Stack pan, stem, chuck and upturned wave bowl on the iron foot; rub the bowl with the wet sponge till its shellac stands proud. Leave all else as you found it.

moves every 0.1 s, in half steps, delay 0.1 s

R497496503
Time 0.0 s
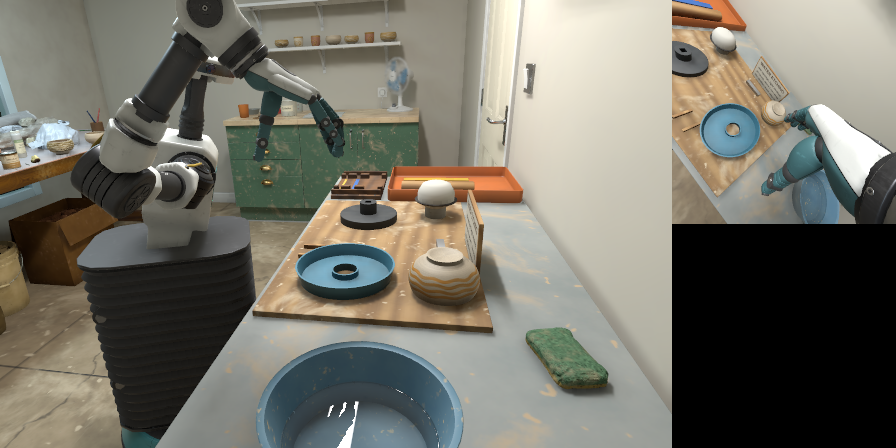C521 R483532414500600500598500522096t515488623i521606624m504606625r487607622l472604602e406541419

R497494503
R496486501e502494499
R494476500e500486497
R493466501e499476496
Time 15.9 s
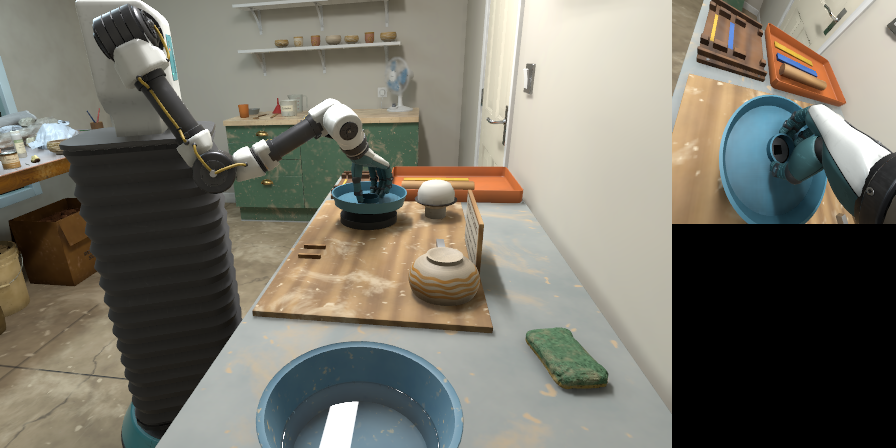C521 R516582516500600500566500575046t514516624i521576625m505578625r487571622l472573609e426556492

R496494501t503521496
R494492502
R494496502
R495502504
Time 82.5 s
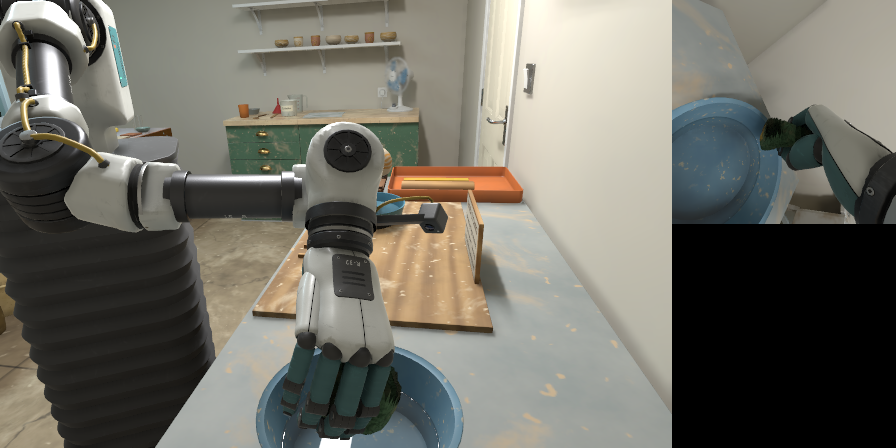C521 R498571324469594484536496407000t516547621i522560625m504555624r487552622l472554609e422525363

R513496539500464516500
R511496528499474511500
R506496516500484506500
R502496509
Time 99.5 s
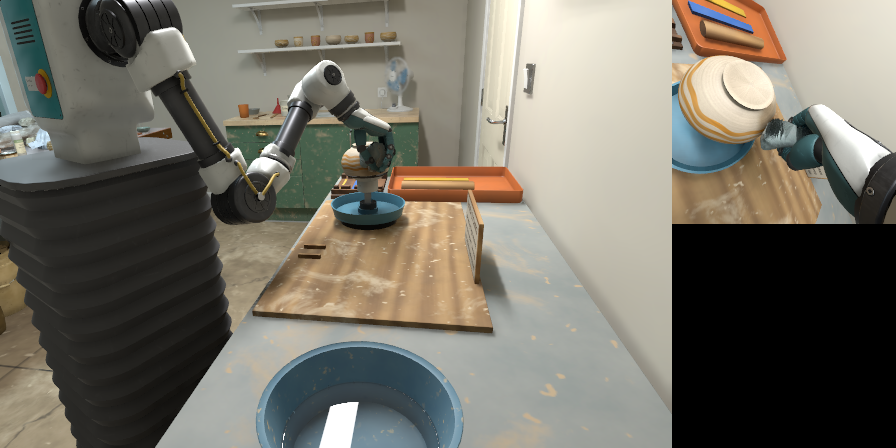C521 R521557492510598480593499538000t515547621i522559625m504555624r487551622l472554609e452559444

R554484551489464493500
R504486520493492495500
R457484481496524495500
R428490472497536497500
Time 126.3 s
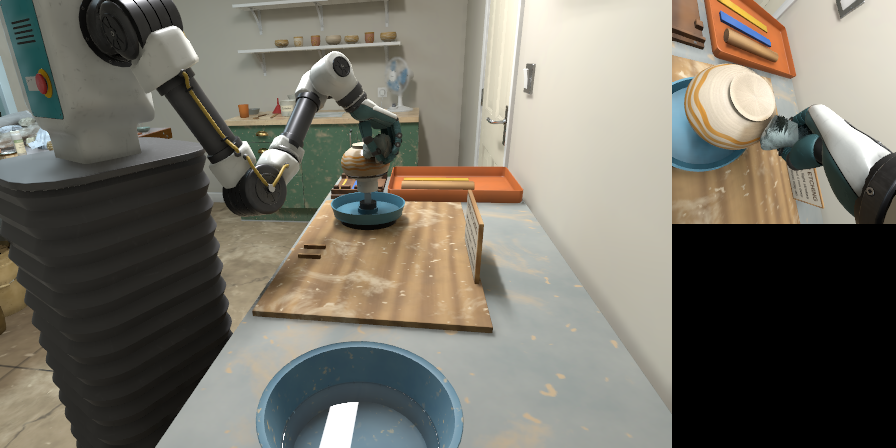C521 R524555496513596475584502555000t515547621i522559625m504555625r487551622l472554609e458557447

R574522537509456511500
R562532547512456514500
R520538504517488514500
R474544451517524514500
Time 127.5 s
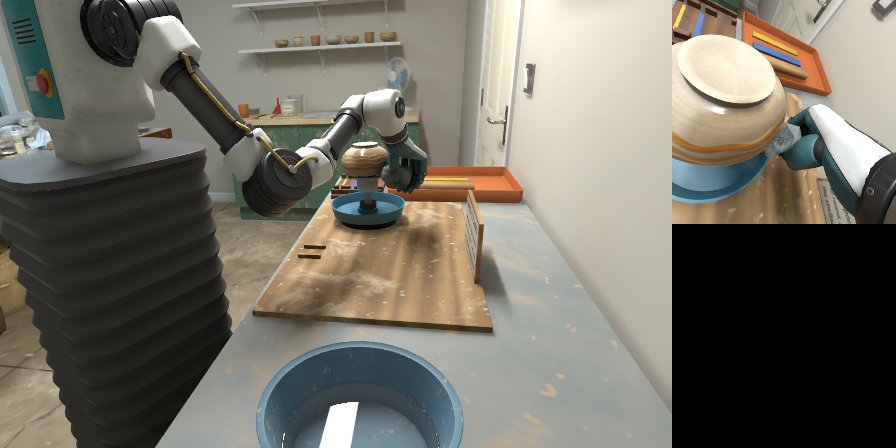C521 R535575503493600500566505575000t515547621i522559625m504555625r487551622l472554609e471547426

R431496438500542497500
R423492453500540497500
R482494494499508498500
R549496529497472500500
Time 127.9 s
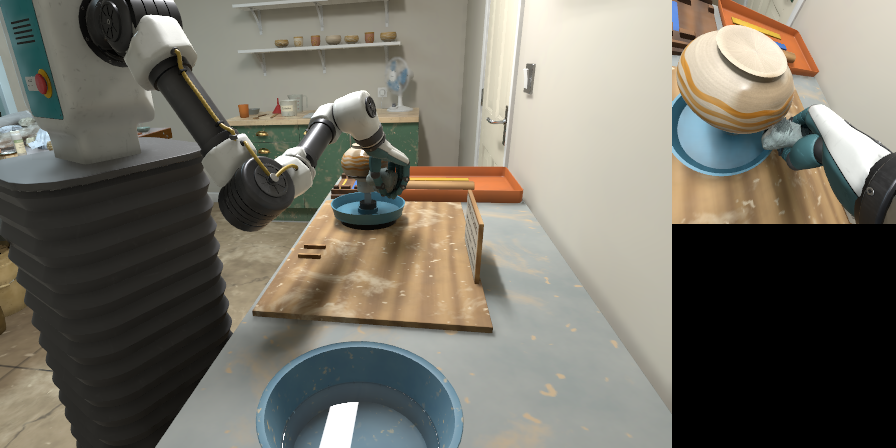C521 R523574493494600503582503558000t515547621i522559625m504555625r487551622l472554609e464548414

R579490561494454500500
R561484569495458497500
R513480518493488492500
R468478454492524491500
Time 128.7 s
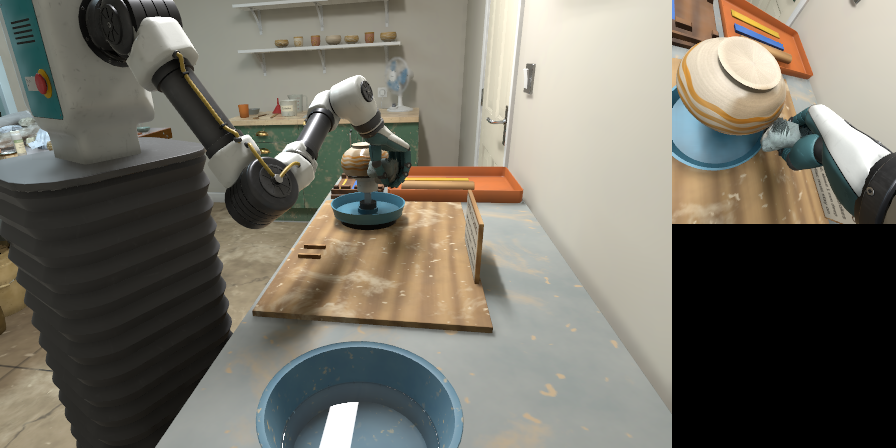C521 R524567492501600492580504559000t515547621i522559625m504555625r487551622l472554609e465549419

R570460566487456490500
R551468578488458489500
R521480556493472492500
R502490527497486497500
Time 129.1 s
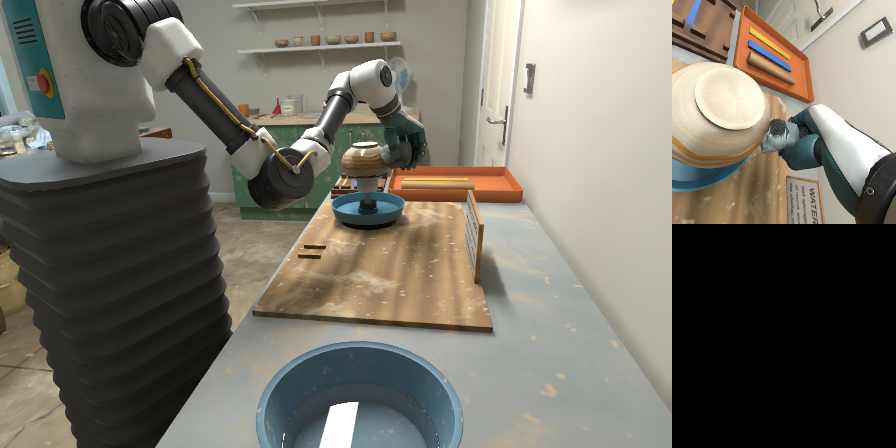C521 R537560505512598485560505579000t515547621i522559625m504555625r487551622l472554609e471549441

R495496507
R496496501502498499500
hold
hold
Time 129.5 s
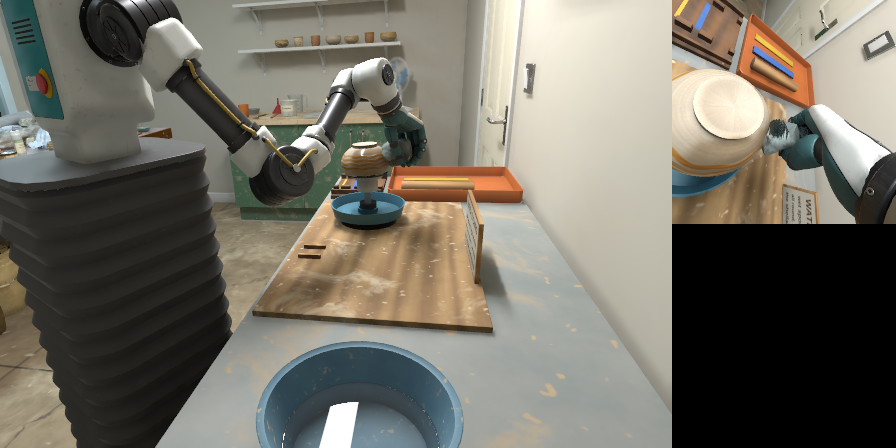C521 R537559506512598485558505581000t515547621i522559625m504555625r487551622l472554609e471549442

hold
hold
R466482463496532493500
R433472431493564485500
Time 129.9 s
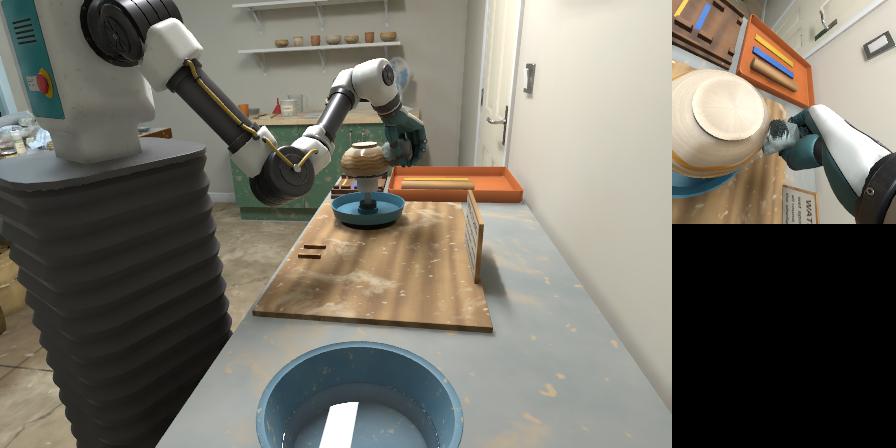C521 R537559505513598485560505580000t515547621i522559625m504555625r487551622l472554609e471549442

R412476441493574485500
R406484467494570490500
R445488492493538492500
R515486511493490495500
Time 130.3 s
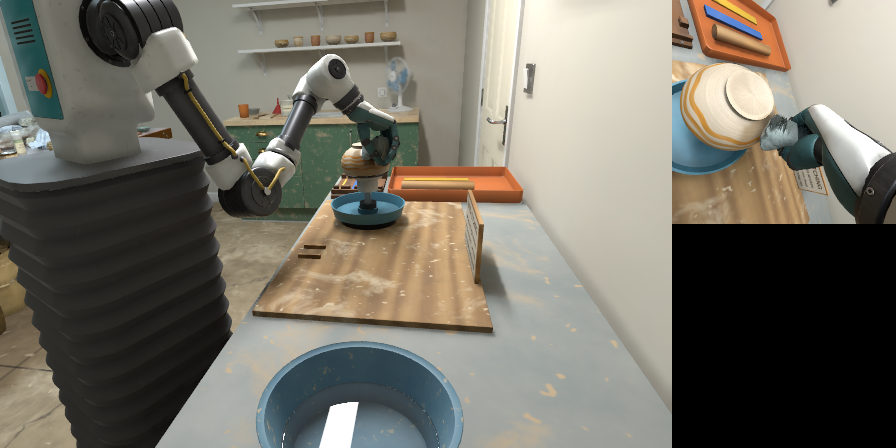C521 R520555495512596474591499541000t515547621i522559625m504555625r487551622l472554609e451559453

R560492530493460498500
R565498545496450501500
R531500526500472503500
R484496485504510502500
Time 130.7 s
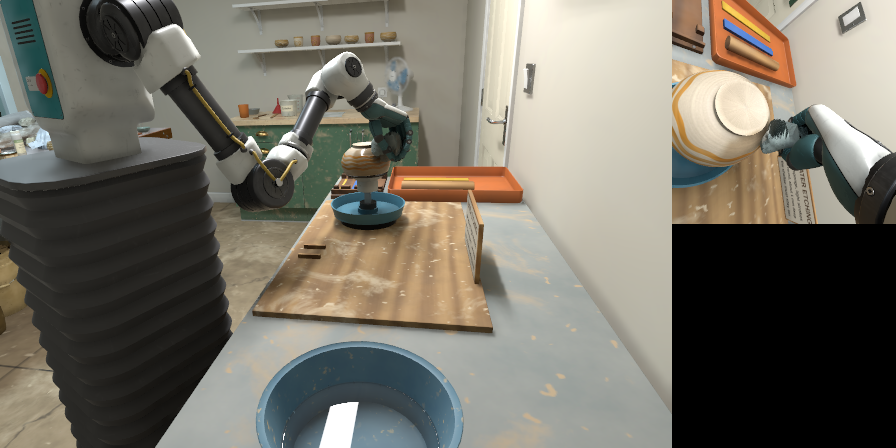C521 R531554501518595475577501564000t515547621i522559625m504555625r487551622l472554609e461554450

R445500460504536502500
R426506463504542502500
R463506482505520503500
R527504503504484505500
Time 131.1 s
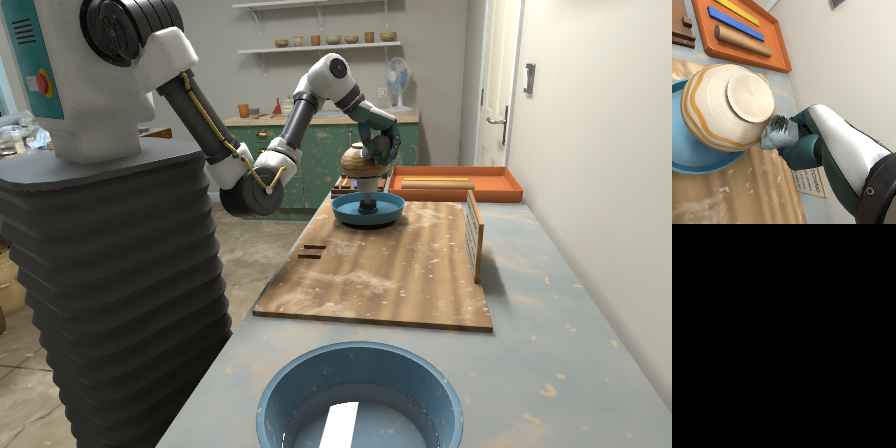C521 R521555494512596476589500546000t515547621i522559625m504555625r487551622l472554609e454558448

R567502529501458504500
R567502553498450501500
R527496538499472498500
R477486491496510495500
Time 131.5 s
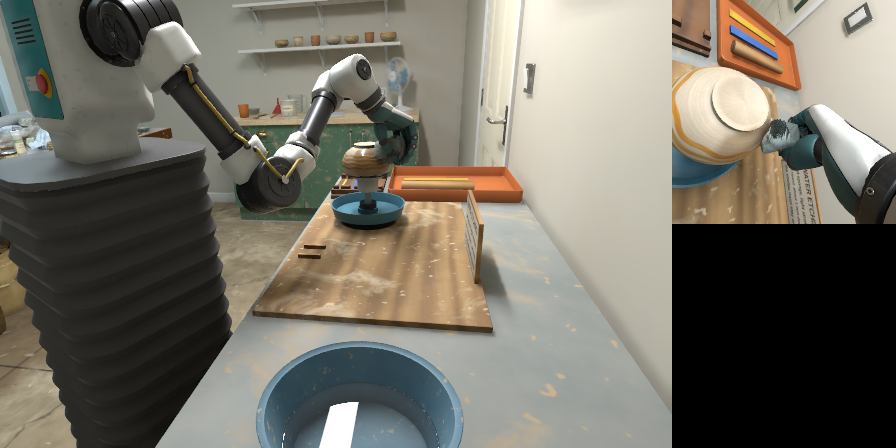C521 R533556501516597479574502567000t515547621i522559625m504555625r487551622l472554609e464553444

R440484467495536494500
R424488470495544494500
R457492490495522497500
R519492510497484500500
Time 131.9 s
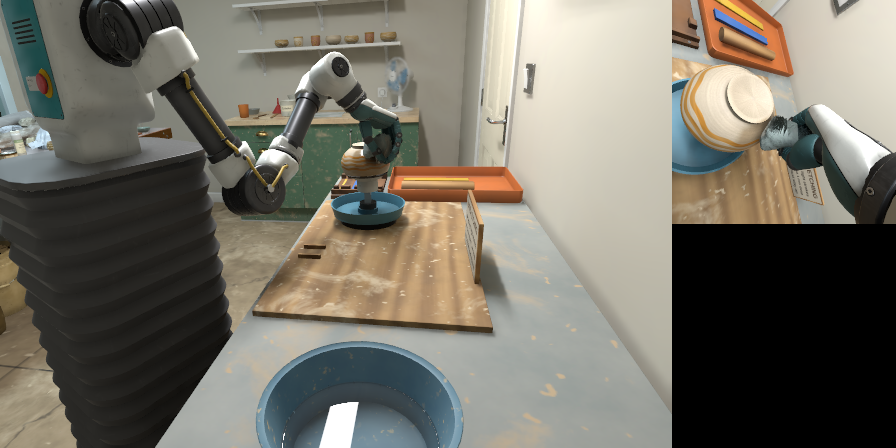C521 R522554495514595473587501549000t515547621i522559625m504555625r487551622l472554609e455557450

R559496531498458501500
R563504549501450504500
R529508528504474505500
R488506476507512505500
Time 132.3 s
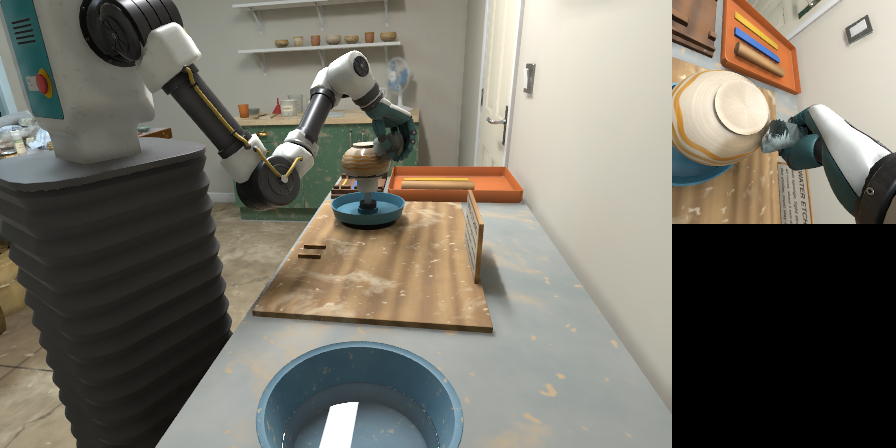C521 R533555502518596477571503570000t515547621i522559625m504555625r487551622l472554609e464553447

R450514445511538507500
R429524442515544508500
R464536467515522511500
R534542500516484513500
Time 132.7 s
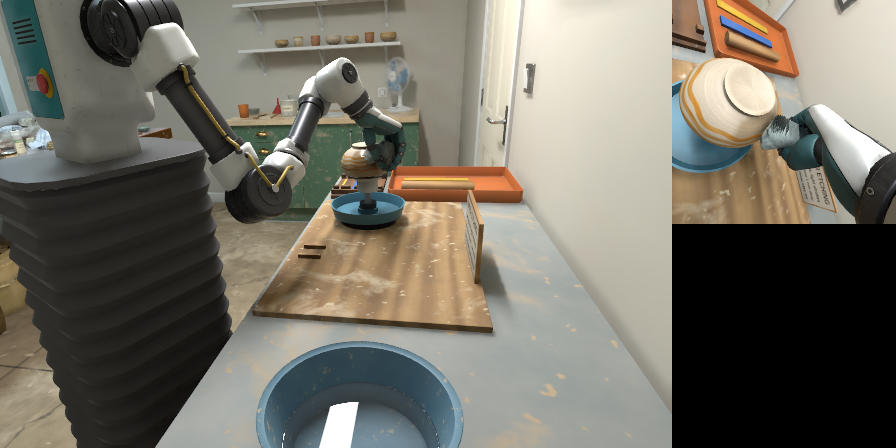C521 R523559493508598483585502552000t515547621i522559625m504555625r487551622l472554609e460555437

R574546534516460515500
R572548565517452517500
R534538552516472513500
R485530495512508508500
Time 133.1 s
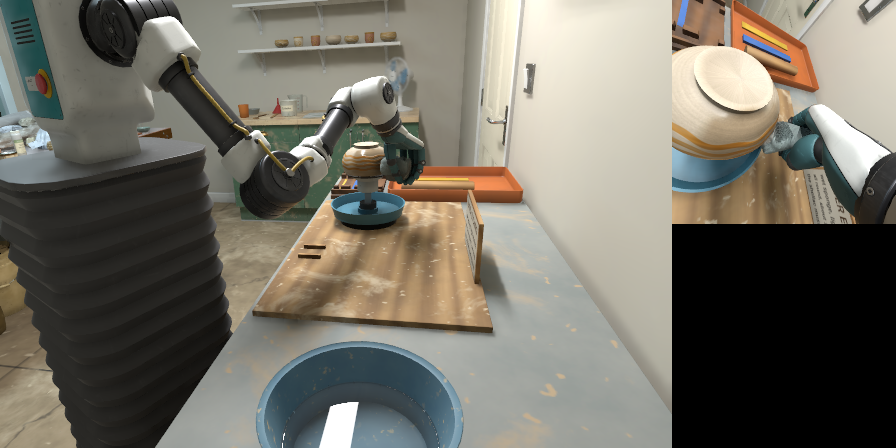C521 R535569501500600495569504572000t515547621i522559625m504555625r487551622l472554609e470548428

R440520451508534506500
R415510449508542503500
R446504477505524503500
R517504514503488503500
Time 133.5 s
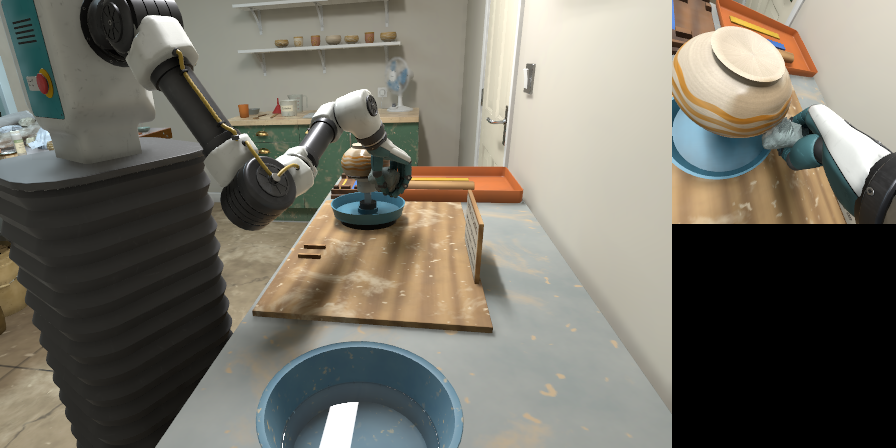C521 R523574493495600502583503556000t515547621i522559625m504555625r487551622l472554609e465548415

R569500546498460501500
R571496571498452501500
hold
R488494486499508498500
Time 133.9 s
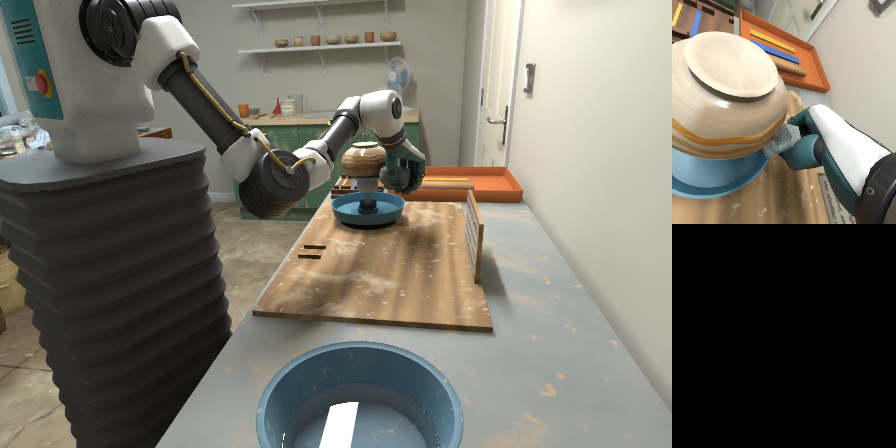C521 R535574503493600500565505576000t515547621i522559625m504555625r487551622l472554609e471547427

R446490441496536495500
R420482440496544493500
R451478471495526494500
R523480509492490494500
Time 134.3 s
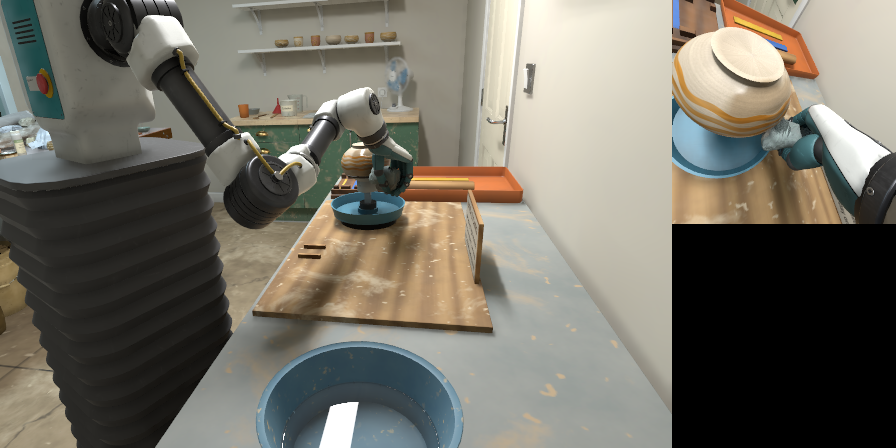C521 R524572493496600499581503558000t515547621i522559625m504555625r487551622l472554609e464549415

R572478547489462493500
R577472574488450492500
R536464551489470491500
R485458486490508488500
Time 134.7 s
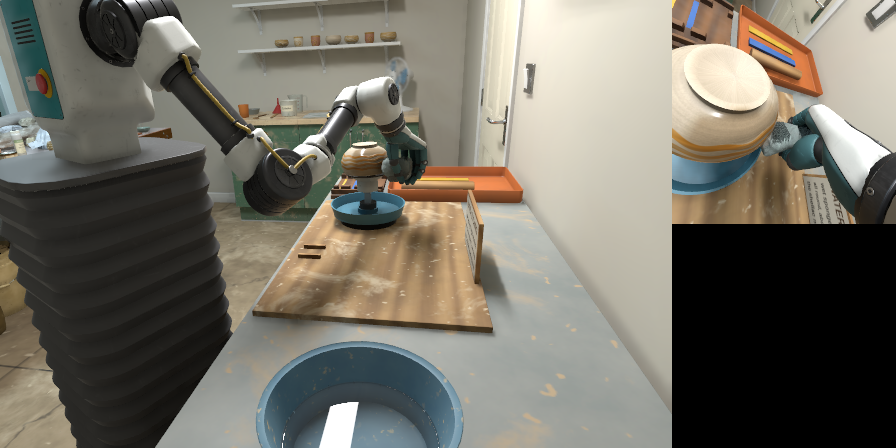C521 R537568503502600492564505577000t515547621i522559625m504555625r487551622l472554609e471548429

R445458442490534488500
R422460446490540488500
R430470468491534492500
R456488488495520497500
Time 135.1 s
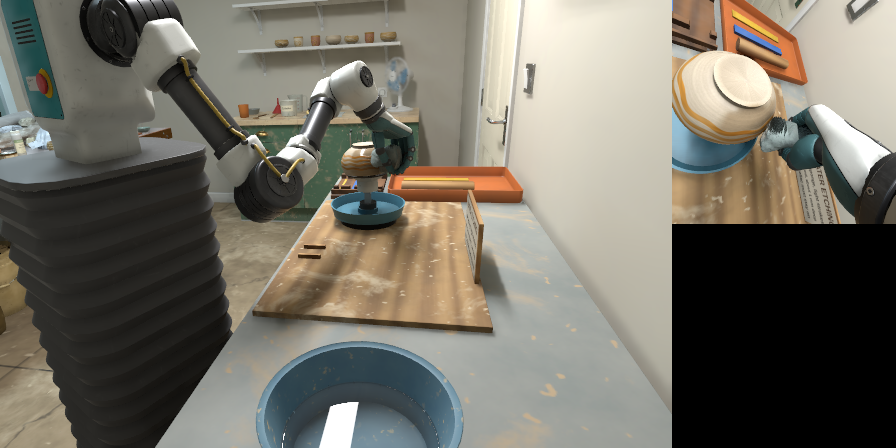C521 R526560493508598484579504561000t515547621i522559625m504555625r487551622l472554609e467551429

R482498500497510500500
R494500502
hold
hold
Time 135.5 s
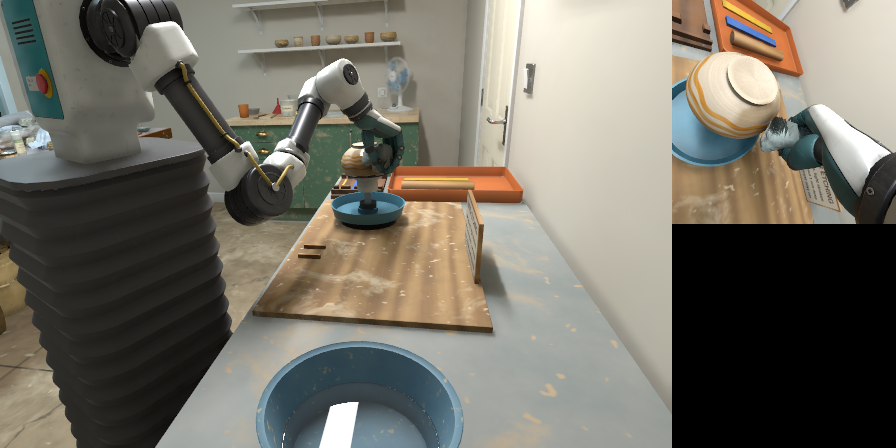C521 R523560492507598482583504555000t515547621i522559625m504555625r487551622l472554609e461555433

hold
hold
hold
hold
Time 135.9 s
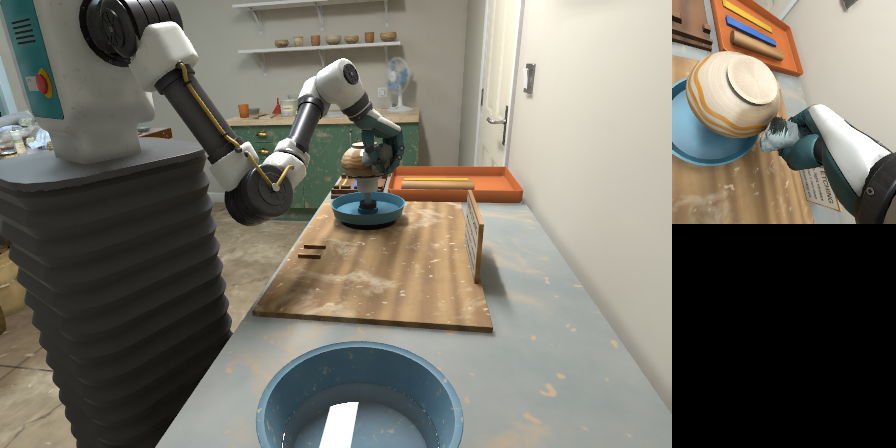C521 R523559492507598482583504555000t515547621i522559625m504555625r487551622l472554609e461555433

R521484516495494494500
R543472532491484487500
R548474553491472487500
R535486559492470491500
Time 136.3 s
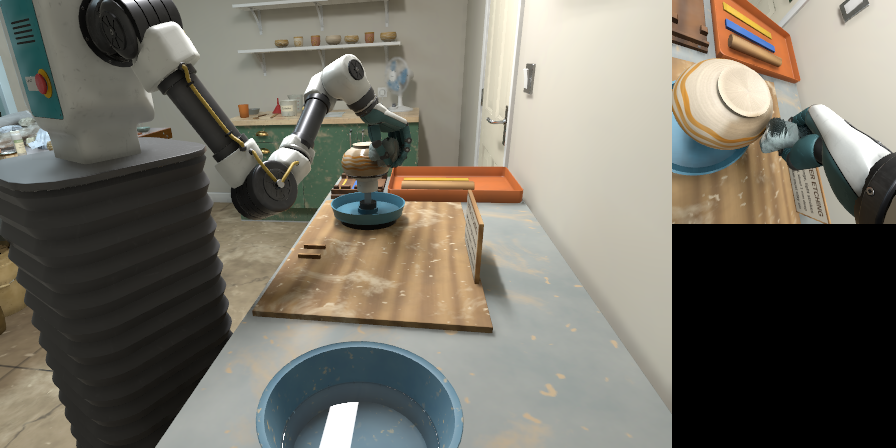C521 R530556498515597479577502564000t515547621i522559625m504555625r487551622l472554609e464554443

R501486523495494494500
R465484475493522495500
R438490458496538498500
R437498470499536498500
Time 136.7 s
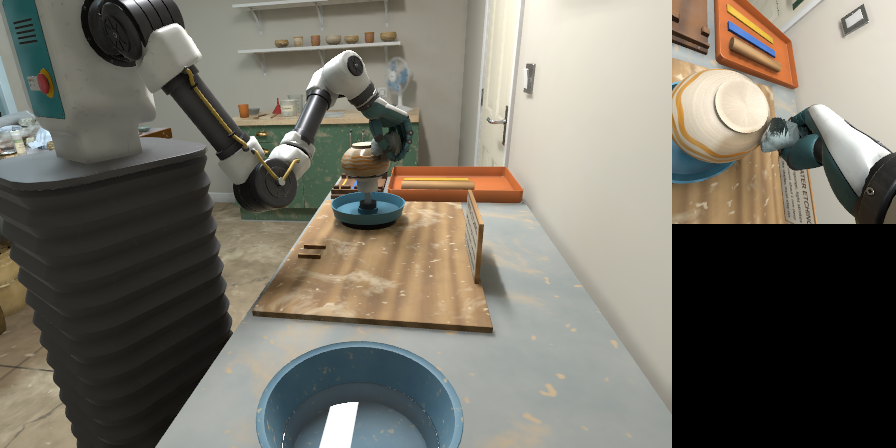C521 R528554498517595474580502560000t515547621i522559625m504555625r487551622l472554609e461554448

R486502493500504500500
R541500517501470504500
R566504541502452506500
R554510548505454506500
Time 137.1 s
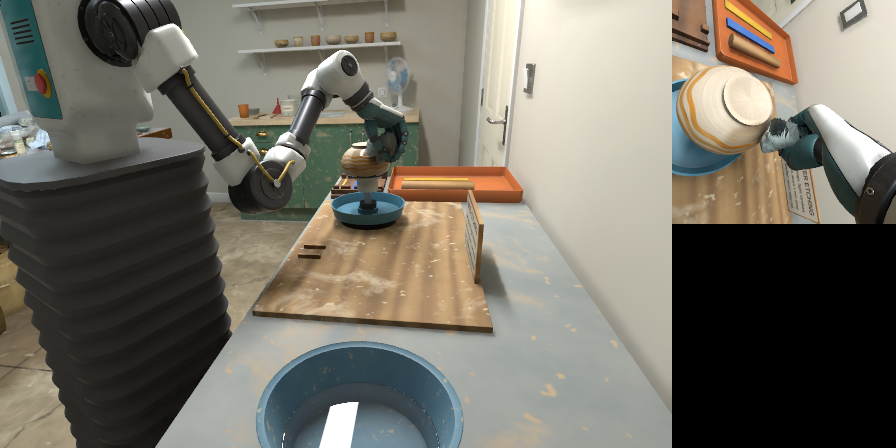C521 R529554498517595475577503564000t515547621i522559625m504555625r487551622l472554609e460555447

R512506511505488503500
R472500464504524502500
R437498448501542502500
R431496462500538500500
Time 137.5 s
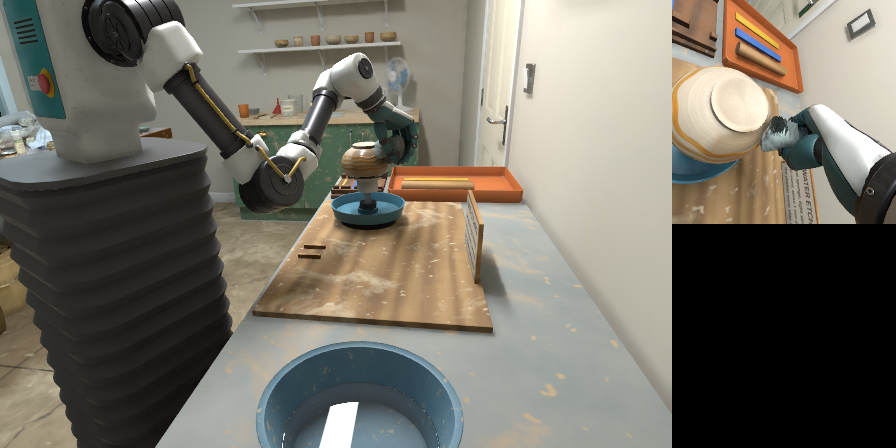C521 R528556496513597478578503562000t515547621i522559625m504555625r487551622l472554609e463554441

R479492497496506498500
R537488531493470498500
R558490556493454495500
R542494561496456495500
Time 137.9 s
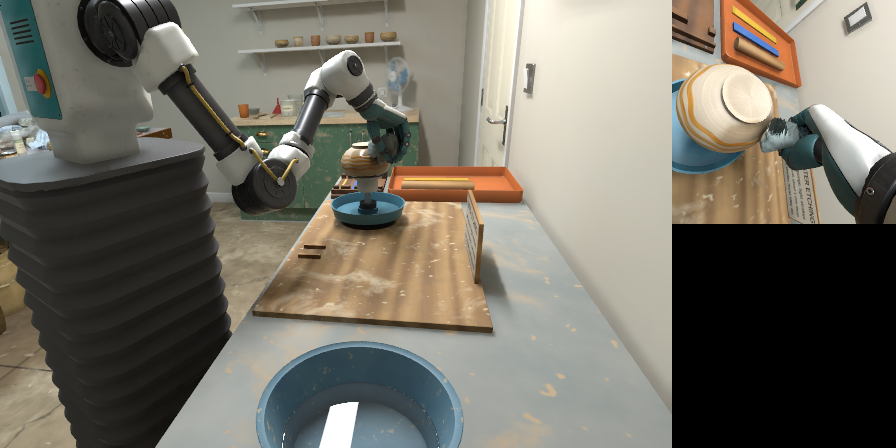C521 R530554499516596476574504568000t515547621i522559625m504555625r487551622l472554609e463554444

R504492520497488497500
R470490468499524498500
R443498449500542500500
R439504457503540503500
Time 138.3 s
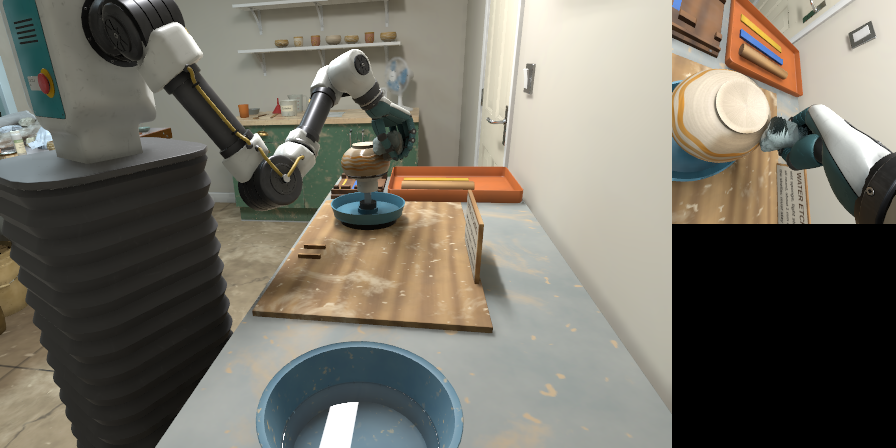C521 R528554498517595474576504565000t515547621i522559625m504555625r487551622l472554609e462555447

R490508488505508506500
R548510517507472508500
R572520544509454511500
R560532554512458514500
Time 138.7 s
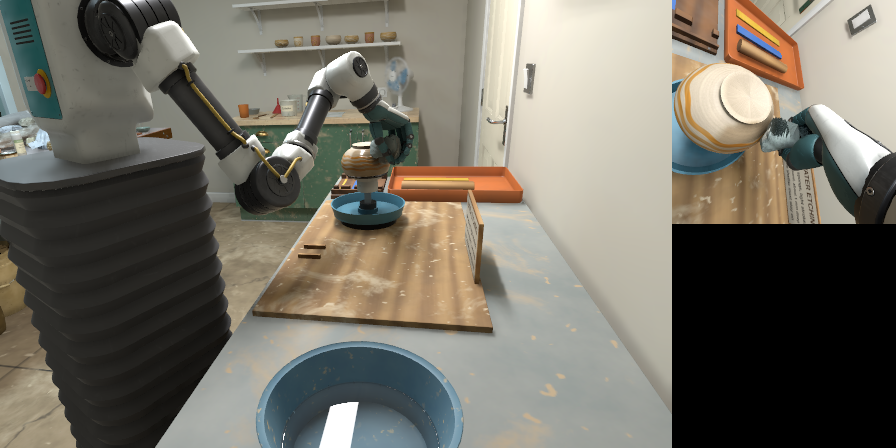C521 R531556498514597479571505570000t515547621i522559625m504555625r487551622l472554609e465553441

R519540507516488515500
R478544450516524515500
R436546431516542515500
R421542451517538514500
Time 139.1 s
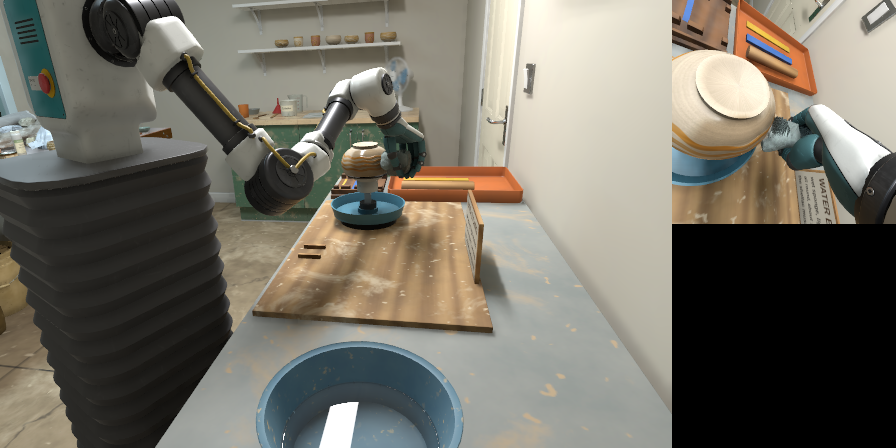C521 R533566497503599489571506570000t515547621i522559625m504555625r487551622l472554609e471548429

R478534495513506512500
R544526536509472511500
R568516571505454509500
R549510579505458506500
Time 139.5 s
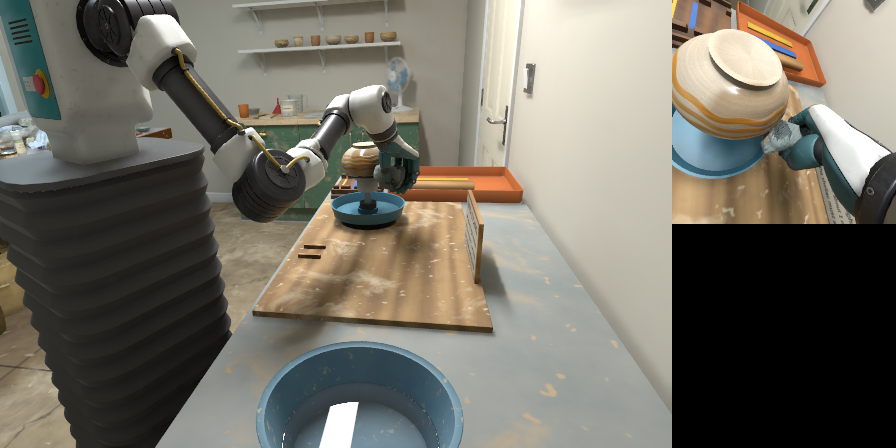C521 R534573500493600498565506576000t515547621i522559625m504555625r487551622l472554609e471546424

R507504523503490503500
R468500456500524500500
R435494430500542497500
R426492447500540497500
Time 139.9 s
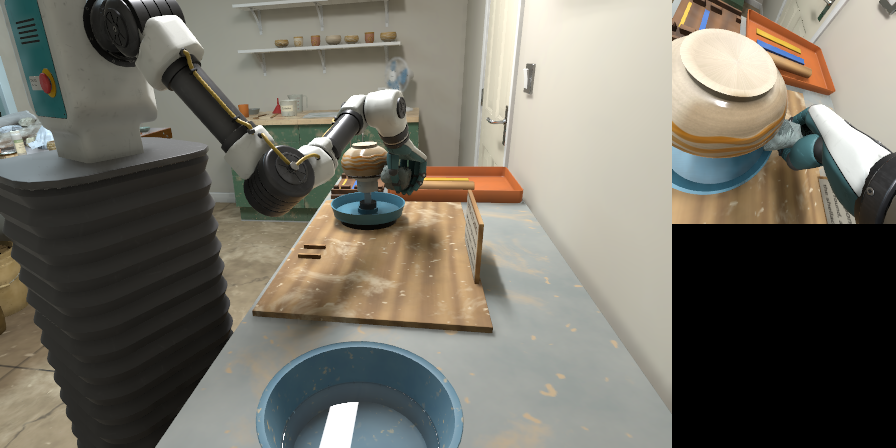C521 R532575499492600499568507573000t515547621i522559625m504555625r487551622l472554609e471546424

R482494492499508498500
R547496533497474500500
R570490569496454498500
R554484575495456497500
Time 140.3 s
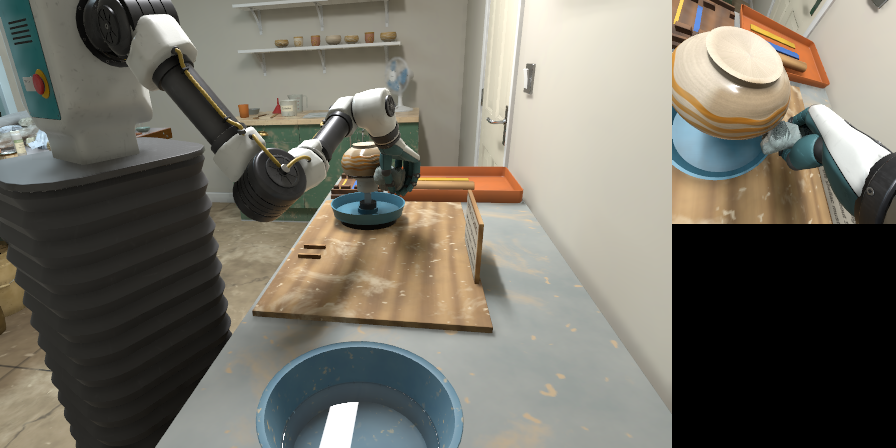C521 R534573500493600497563506577000t515547621i522559625m504555625r487551622l472554609e472546425

R513478518493488492500
R473478450492524491500
R436472423491544489500
R426466442491540489500
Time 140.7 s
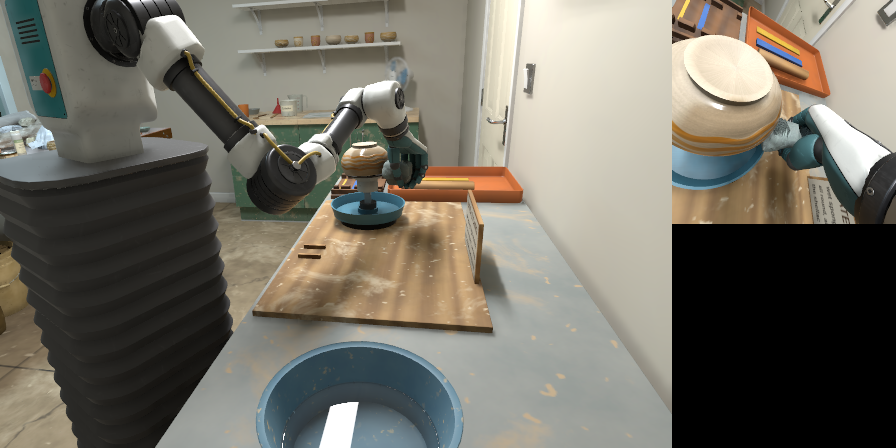C521 R534570498497600493566507575000t515547621i522559625m504555625r487551622l472554609e472546426

R482460492490508488500
R547458539488474489500
R564460574488458489500
R542470583489458491500
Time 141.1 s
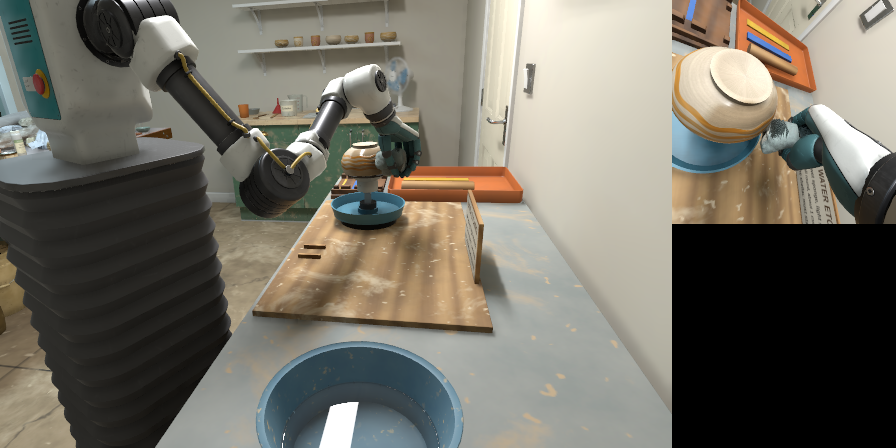C521 R534562497506599486566506575000t515547621i522559625m504555625r487551622l472554609e471547427

R517480559493470492500
R501488526499486496500
R494494505
R496496498500498500500
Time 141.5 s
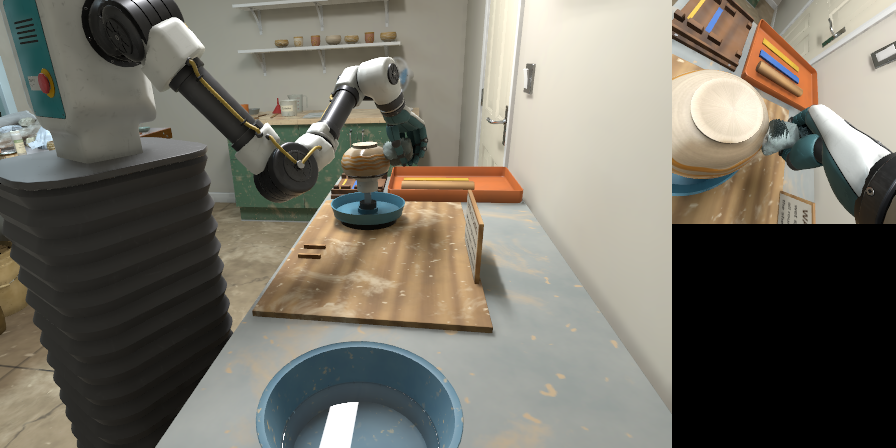C521 R538559508513598484552507585000t515547621i522559625m504555625r487551622l472554609e472548444

hold
hold
hold
R497496503
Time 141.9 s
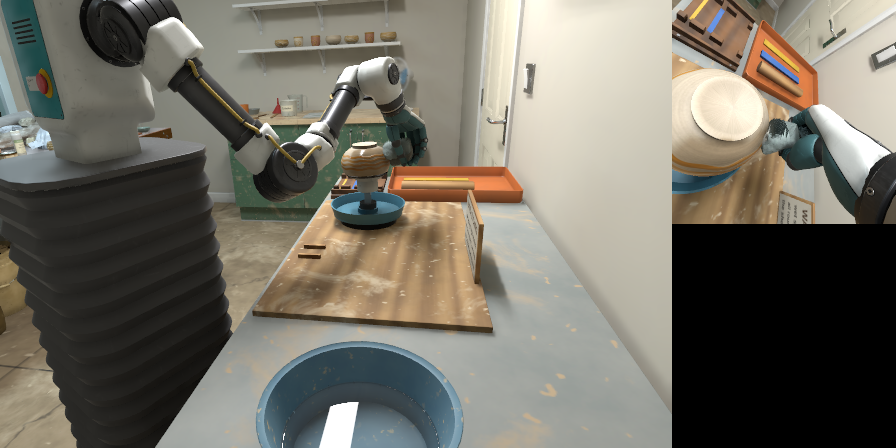C521 R538559508512598484551507586000t515547621i522559625m504555625r487551622l472554609e472547444

R492494494500506497500
R469484461498532491500
R442474429495560485500
R420476434495566485500
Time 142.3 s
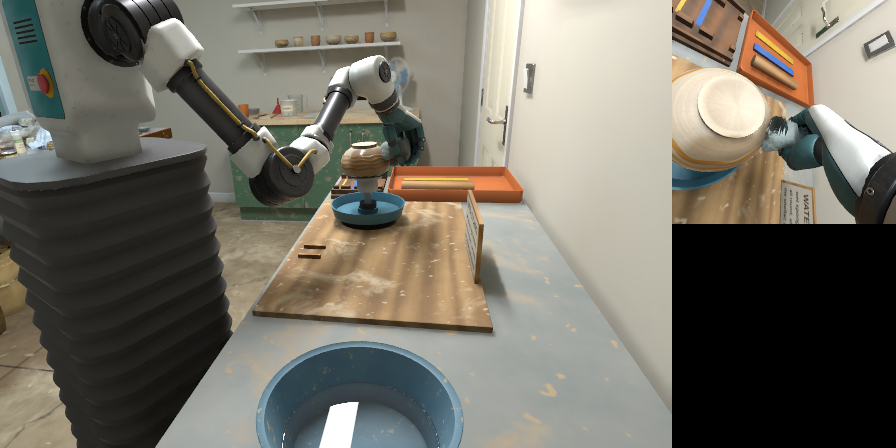C521 R535558503514597481564506577000t515547621i522559625m504555625r487551622l472554609e470549442

R419482461494554490500
R474486501492512494500
R532486531492472497500
R558492553494450500500
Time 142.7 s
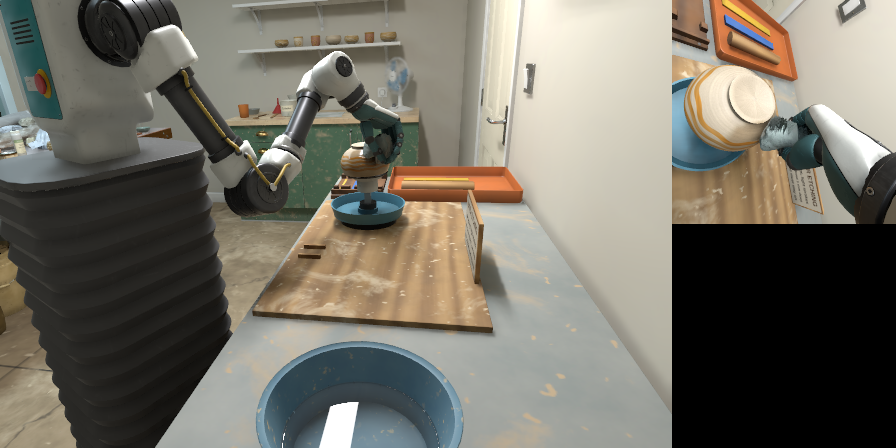C521 R525554497516595475580503560000t515547621i522559625m504555625r487551622l472554609e458556447

R547500555498454501500
R510500515501486502500
R476496465501522502500
R446502446503540503500
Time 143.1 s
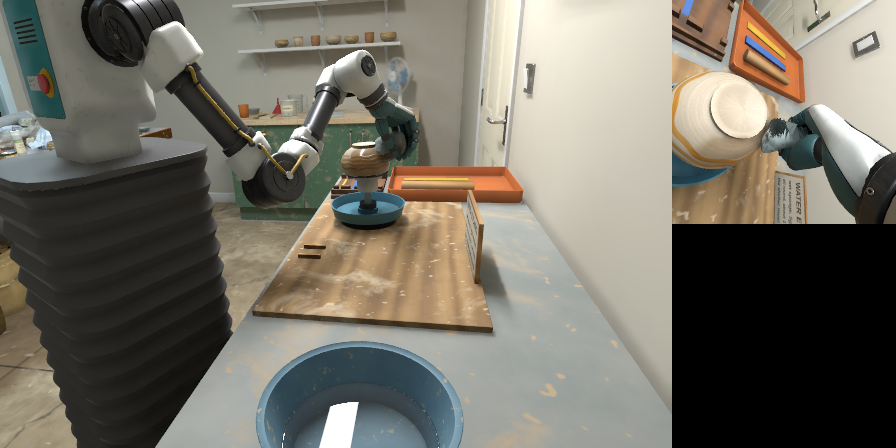C521 R532554501518595476570505571000t515547621i522559625m504555625r487551622l472554609e465553446

R441508456505538503500
R488506489504506505500
R544502523501472504500
R561500553500454503500
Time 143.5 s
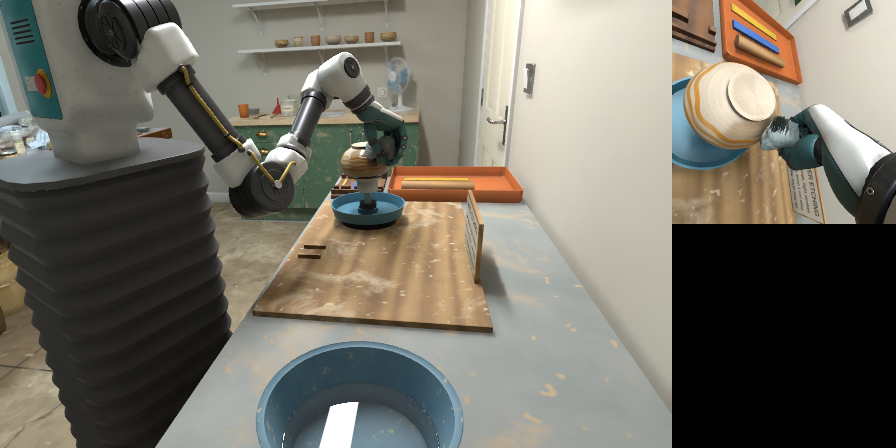C521 R529556497514596478573505568000t515547621i522559625m504555625r487551622l472554609e465553441

R543500563498456501500
R505492522497488497500
R468484469498522494500
R440486451495540494500
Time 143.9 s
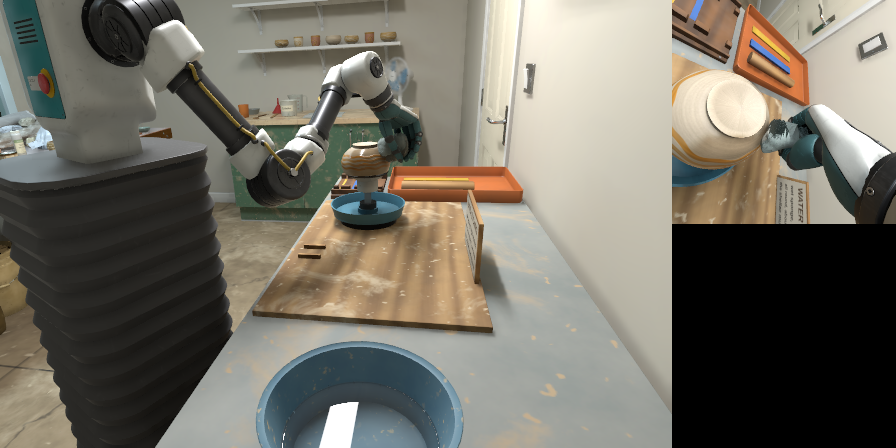C521 R533555502517596477566506575000t515547621i522559625m504555625r487551622l472554609e467552444

R436490462495540494500
R480492496495508497500
R533494527497472500500
R556500553500454503500
